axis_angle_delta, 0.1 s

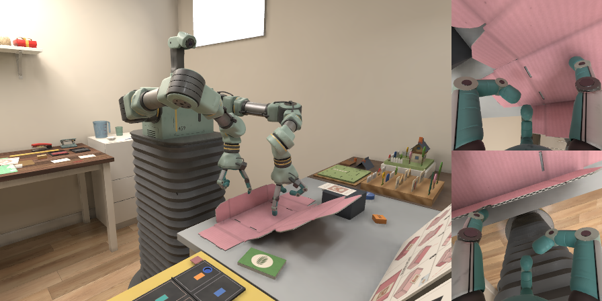R 360 -13 861, 3 -10 -99, -72 -69 4, 60, tips 0 -77 149, 16 9 109, -17 9 108. L 526 126 837, 1 26 -97, 3 -97 -26, 64, tips 0 82 146, 17 -9 108, -16 -9 108. Base. Camera 1033 -678 1236, -70 67 -22, 69 72 1

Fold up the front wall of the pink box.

right position: 0.4 0.0 0.2; rotation: -0.06 0.13 0.99 0.5; gripper: 6.3; thumb: 0.0 -0.5 -0.2; index: 0.0 0.0 0.0; middle: 0.0 0.0 0.0
left position: -0.5 0.2 -1.0; rotation: 0.91 0.30 -0.29 3.3; gripper: 6.3; thumb: 0.0 -0.1 0.1; index: 0.0 0.0 0.0; middle: 0.0 0.0 0.0
base: 0.0 0.0 0.0
